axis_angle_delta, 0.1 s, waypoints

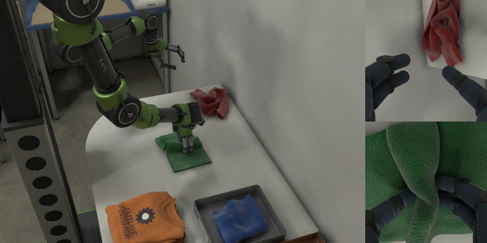R 421 -2 21, 1 -1 -100, 8 -100 2, 24, tips 0 -21 145, 12 20 146, -12 20 146. L 488 307 224, 72 -20 -67, -65 17 -74, 39, tips 0 28 146, 12 -27 147, -12 -28 147. Base. Camera 61 -1103 1152, 23 72 -65, 95 -30 0

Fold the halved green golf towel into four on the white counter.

right position: -0.1 -0.1 -0.3; rotation: 0.70 0.70 -0.14 0.1; gripper: 0.0; thumb: 0.0 1.7 -0.6; index: 0.0 -1.2 -0.3; middle: 0.0 -1.2 -0.3
left position: 0.1 0.0 0.0; rotation: -0.25 0.13 0.96 0.9; gripper: 3.9; thumb: 0.0 0.0 0.0; index: 0.0 0.0 0.0; middle: 0.0 0.1 0.0
base: 0.1 0.1 0.0
